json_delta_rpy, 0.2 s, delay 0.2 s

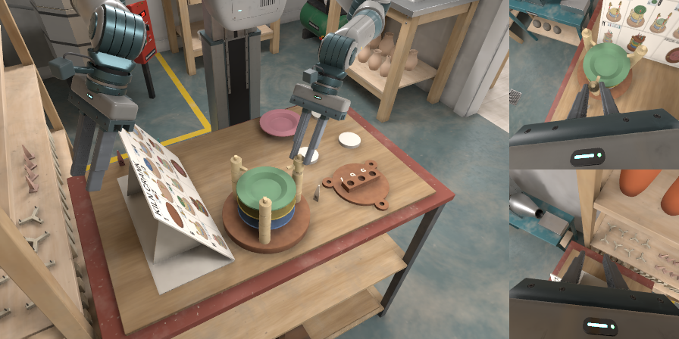R 767 -672 1161, 17 -48 -86, -94 -34 0, 44. L 769 -207 1013, 24 -44 -87, -88 -48 1, 26. Base. Camera 1323 -612 1640, -64 32 -70, 45 89 -1

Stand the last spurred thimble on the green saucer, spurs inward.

{"left": {"position": {"x": -0.8, "y": 0.4, "z": -2.5}, "grip": 0.00}}
